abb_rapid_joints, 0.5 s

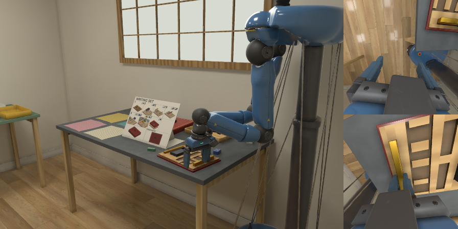R joints -51 12 86 0 -98 -17, 351 120 39, -1 -1 -100, 93 -38 0, 16. L joints 43 -12 128 9 -113 -67, 305 377 124, 14 -8 -99, -47 -88 1, 94. Torso joints 738. Base. Camera -161 1503 654, 45 -86 -25, -89 -46 -2
T_ROB_R: MoveAbsJ [-51.1,12.3,85.7,0.0,-98.4,-16.7], vmax, fine, tool0;
T_ROB_R: g_MoveTo 15.7;
T_ROB_L: MoveAbsJ [42.6,-11.8,127.6,9.5,-112.8,-66.8], vmax, fine, tool0;
T_ROB_L: g_MoveTo 94.0;
Set_torso [737.9];
Set_base [0.0,0.0,0.0];

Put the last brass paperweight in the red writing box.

T_ROB_R: MoveAbsJ [-51.1,12.2,84.7,0.0,-97.3,-16.7], vmax, fine, tool0;
T_ROB_R: g_MoveTo 0.0;
Set_base [-0.1,-0.2,0.0];
